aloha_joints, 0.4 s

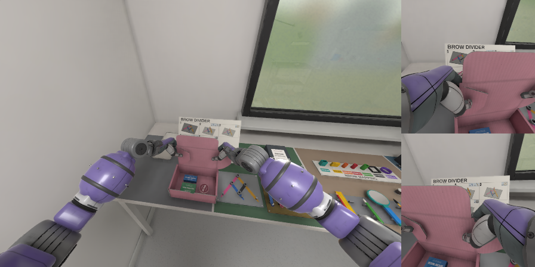R joints 56 34 -51 99 29 -48 76, 562 -46 157, 11 60 -79, 98 -19 0, 0, tips 15 40 123, 21 53 124, 4 54 124, -13 55 121. L joints 48 29 -26 89 54 -53 31, 575 108 158, -1 -61 -79, -100 1 0, 0, tips 13 -43 121, 21 -57 124, 4 -59 124, -13 -60 122. Torso joints 469. Base. Camera 153 3 635, 77 3 -64, 3 -100 0
[0.837, 0.510, -0.451, 1.559, 0.936, -0.929, 0.539, 0.00, 0.013, -0.043, 0.121, 0.021, -0.057, 0.124, 0.004, -0.059, 0.124, -0.013, -0.060, 0.122, 0.972, 0.596, -0.883, 1.727, 0.499, -0.844, 1.335, 0.00, 0.015, 0.040, 0.123, 0.021, 0.053, 0.124, 0.004, 0.054, 0.124, -0.013, 0.055, 0.121, 0.469, 0.000, 0.000, 0.000]

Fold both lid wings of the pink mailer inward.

[0.840, 0.526, -0.441, 1.544, 0.972, -0.929, 0.509, 0.00, 0.016, -0.057, 0.115, 0.020, -0.045, 0.119, 0.004, -0.054, 0.122, -0.012, -0.058, 0.121, 0.976, 0.574, -0.885, 1.719, 0.488, -0.856, 1.343, 0.00, 0.015, 0.039, 0.123, 0.021, 0.054, 0.124, 0.004, 0.056, 0.124, -0.013, 0.056, 0.122, 0.469, 0.000, 0.000, 0.000]
